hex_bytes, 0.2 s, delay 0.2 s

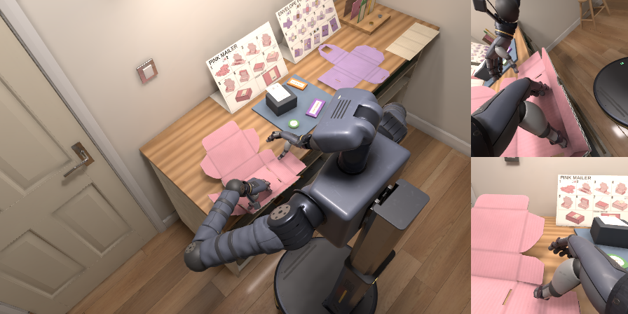R 41 1314 953, -65 75 -11, -43 -25 86, 84, tips 15 -3 124, 21 96 125, 4 96 126, -13 97 122, -27 96 107. L -37 1346 716, -1 100 0, -75 -1 -66, 96, tips 15 12 123, 21 -106 124, 3 -101 126, -13 -106 121, -28 -105 102. Base. Camera 2184, -9 82 57, 99 11 0

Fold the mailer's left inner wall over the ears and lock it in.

8008008008008008001E98008008008008008008008008008008008008008008008377E27FA7EF7EC7720008008008008008008008047E47FE800800800800800800800800800
